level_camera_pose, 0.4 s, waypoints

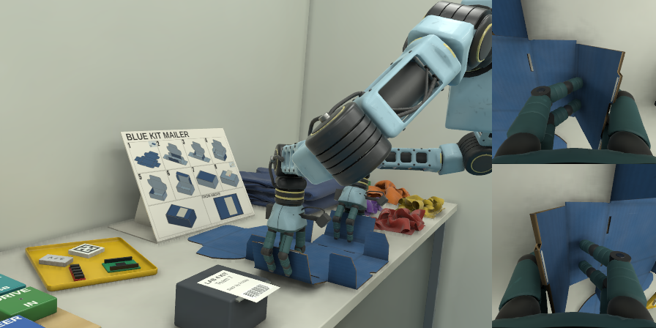R 291 370 1287, -18 94 -29, -50 -34 -79, 17, tips 18 -18 131, 19 15 131, -19 15 131, -19 -18 131. L 102 355 987, 0 100 0, -54 0 -84, 0, tips 19 17 128, 19 5 125, -19 5 125, -19 17 129. Base. Camera 392, 1 15 99, 100 -6 0
R573593572482594471450466421017t500500500i500500500m500500500r500500500 L525589497500600500446500416000t500500500i500500500m500500500r500500500 B500500500

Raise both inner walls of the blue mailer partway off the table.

R576590576480593469449463422009t500502499i500494500m500492500r500501499 L525590495485596477448472419000t500478489i500525479m500525479r500466479
